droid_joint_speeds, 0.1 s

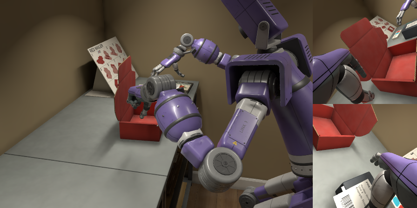R joints 96 36 -36 75 77 -85 -31, 633 -200 917, 1 1 -100, 57 82 1, 96, tips 15 -36 106, 21 130 107, 4 130 108, -12 131 105. L joints 23 60 32 132 77 -65 2, 459 300 964, 34 -16 -93, -84 39 -37, 21, tips 15 -22 125, 15 -73 125, 6 -44 74, -10 -40 66. Torso joints 328. Base. Camera -129 1089 1385, 51 -78 -37, -84 -54 0

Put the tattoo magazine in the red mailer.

[-0.11, 0.23, 0.08, -0.21, -0.22, 0.19, 0.15, 0.01, 0.000, 0.000, 0.000, 0.000, 0.000, 0.000, 0.000, 0.000, 0.000, 0.000, 0.000, 0.000, 0.00, 0.00, 0.00, 0.00, 0.00, 0.00, 0.00, 0.77, 0.000, 0.000, 0.000, 0.000, 0.000, 0.000, 0.000, 0.000, 0.000, 0.000, 0.000, 0.000, 0.000, 0.000, 0.000, 0.00]
